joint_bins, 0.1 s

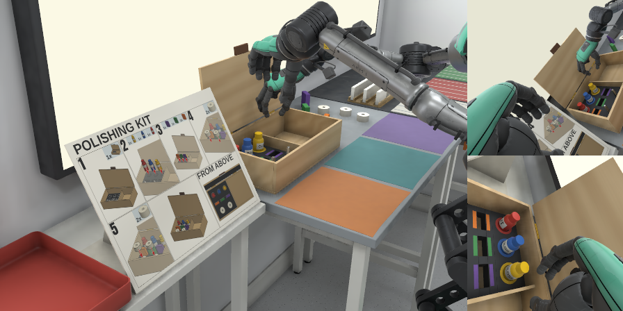R joints 56 55 -45 107 49 -66 12, 586 -238 938, 18 -16 -97, 89 44 10, 30, tips 15 24 125, 24 69 126, 6 69 126, -10 40 66, -22 39 59. L joints 99 64 -70 97 122 -59 -32, 538 169 1140, 17 -32 -93, -42 83 -36, 51, tips 15 -14 125, 21 -80 125, 4 -80 125, -12 -81 122, -28 -83 110. Torso joints 235. Base. Camera 442 1135 1439, 17 -89 -42, -98 -19 0

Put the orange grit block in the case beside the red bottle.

121 142 135 135 133 128 139 83 128 127 128 128 128 128 128 129 128 128 128 128 128 128 128 128 128 128 128 128 128 128 138 128 128 128 128 128 128 128 128 128 128 128 128 128 128 128 128 128 128 128
